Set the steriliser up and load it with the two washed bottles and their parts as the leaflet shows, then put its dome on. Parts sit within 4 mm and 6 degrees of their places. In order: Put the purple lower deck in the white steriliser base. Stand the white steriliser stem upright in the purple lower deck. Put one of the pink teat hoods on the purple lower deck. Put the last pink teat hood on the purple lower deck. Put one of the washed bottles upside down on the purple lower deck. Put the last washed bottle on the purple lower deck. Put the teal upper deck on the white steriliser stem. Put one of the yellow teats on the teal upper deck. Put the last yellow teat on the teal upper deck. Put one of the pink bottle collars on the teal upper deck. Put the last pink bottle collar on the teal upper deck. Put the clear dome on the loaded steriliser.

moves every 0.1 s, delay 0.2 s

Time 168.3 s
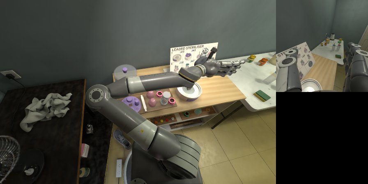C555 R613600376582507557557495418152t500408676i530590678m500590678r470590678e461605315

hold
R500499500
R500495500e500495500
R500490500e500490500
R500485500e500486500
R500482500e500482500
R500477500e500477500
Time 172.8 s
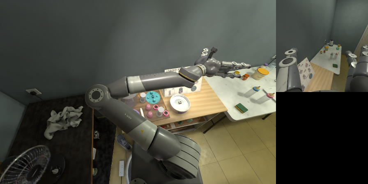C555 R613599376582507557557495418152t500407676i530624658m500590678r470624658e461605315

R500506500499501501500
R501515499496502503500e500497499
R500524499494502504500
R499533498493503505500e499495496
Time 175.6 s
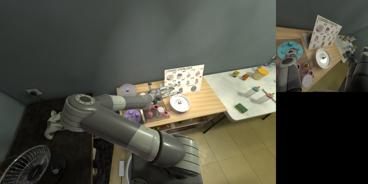C555 R548686385558547567577441474152t500407676i530624657m500590678r470624657e454587291

hold
hold
R494504497499499501500t500502500m500499500
R487509494498498502500t500509503i500498502m500486504r500498502
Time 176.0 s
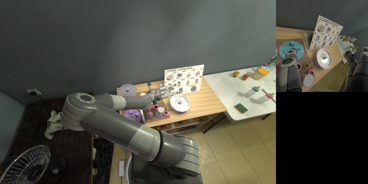C555 R548687384557547567578442475152t500407676i530624657m500590678r470624657e454586291

R478516489497497505500t500503500i500500499m500497500r500500499
R471522485495496507500t500507502i500499501m500489503r500499501
R467526483493495508500t500518505i500497503m500472505r500497503
R464528483492494510500t500501500i500503498m500498500r500503498
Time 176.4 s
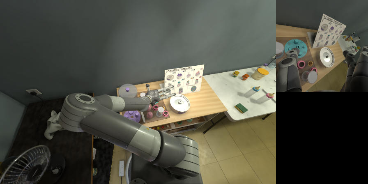C555 R541692381552553567581445480147t500413677i530623659m500583680r470623659e455582289

R463528483491493512500t500508501i500499500m500490501r500499500
R463529483490493512500t500490496i500503497m500519495r500503497
R464529483490493512500i500504496r500504496e523481526
R464529483490493513500t500492497i500505496m500514496r500505496e524485530
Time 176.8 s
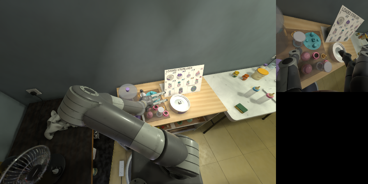C555 R524705373537567564590457494125t500421679i530620661m500570683r470620661e462573295

R463530483490492513500i500505496r500505496
R463530483490492513500
R464530483490493512500
R465530484491494511500
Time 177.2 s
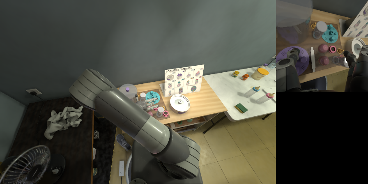C555 R508718365518580557596473509149t500413676i530624658m500585679r470624658e470570307

R467528485492494510500
R471525486493495509500e509513522
R479519490496497506500e504512514
R487513493497498503500e502509509
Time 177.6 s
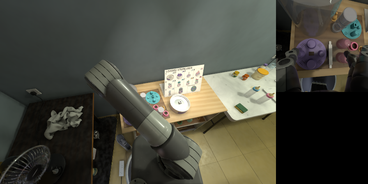C555 R492731358501588548597489519150t500412676i530623658m500586678r470623658e474574317

R494506497
hold
R500500499500500501500
hold
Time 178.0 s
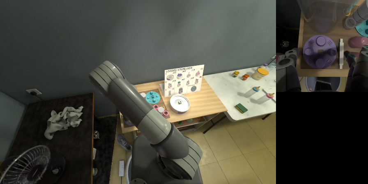C555 R487736355496589545597493522150t500412676i530623658m500586678r470623658e474577319

hold
R501505500
R501511500
R500516500
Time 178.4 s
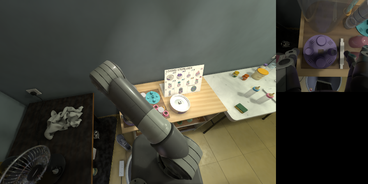C555 R487737355495589545597494522150t500412676i530623658m500586678r470623658e474578320

R500518500
R500515500
R501511500
hold
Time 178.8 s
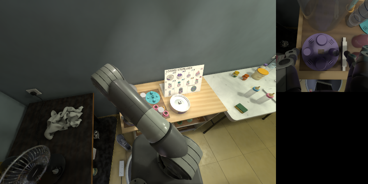C555 R487744355496589545597494522150t500412676i530623658m500586678r470623658e473585322

hold
hold
R500500499
Rt500505500m500497500
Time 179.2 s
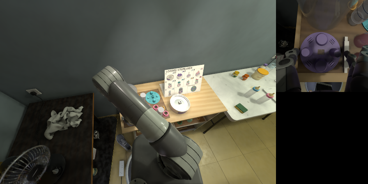C555 R487745355495589545597494522150t500412676i530623658m500586678r470623658e472586323

R500500500t500512500m500489500
Rt500512500m500489500
Rt500509499m500491499
Rt500498501i500501499m500499501r500501499
Rt500503502i500498502m500489503r500498502
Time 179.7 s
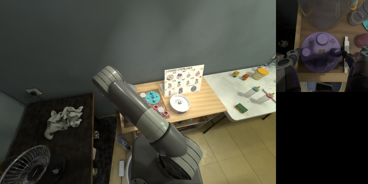C555 R487745355495589545597494522129t500423676i530623658m500575678r470623658e472586323

Rt500510504i500494505m500478504r500494505
Rt500513503i500491507m500478503r500491507
Rt500517502i500491507m500475501r500491507
R500496500i500494504m500476501r500494504
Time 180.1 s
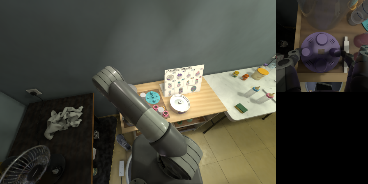C555 R487745355495589545597494522127t500422678i530616665m500572680r470616665e472586323

R500489500i500498502r500498502
R500483500
R500480500i500501499r500501499
R500482500i500499501r500499501
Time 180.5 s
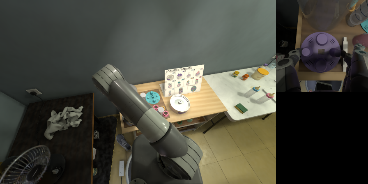C555 R487740355495589545597494522126t500423677i530608670m500572679r470608670e474582322

R500487500i500496502r500496502e501488492
hold
hold
Ri500496502r500496502
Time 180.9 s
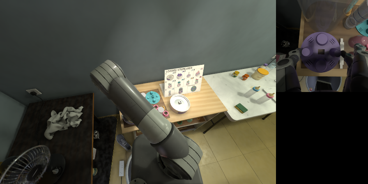C555 R487735355495589545597494522126t500423677i530604672m500572679r470604672e475576319

R500499501i500495502r500495502
R501498500
R505493501t500516502i500496502m500475501r500496502
R511486502i500495502r500495502
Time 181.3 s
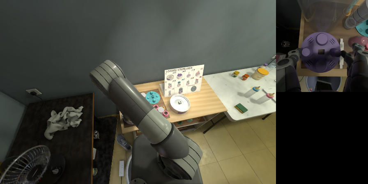C555 R487735355495589545597494522127t500423677i530599674m500572679r470599674e475576319

R521479504
R531474506
R538473510
R541473513e540474511
